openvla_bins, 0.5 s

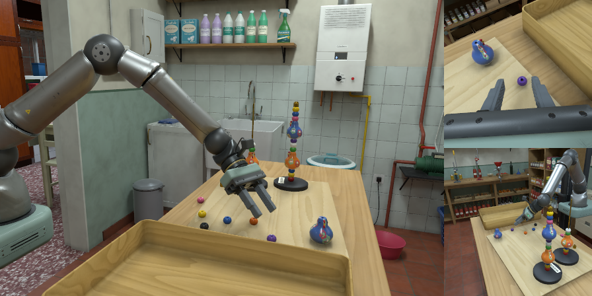R 103 152 795, 51 76 -40, -74 14 -66, 44. Camera 406, 2 -97 -22

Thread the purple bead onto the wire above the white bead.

131 134 118 128 133 129 102
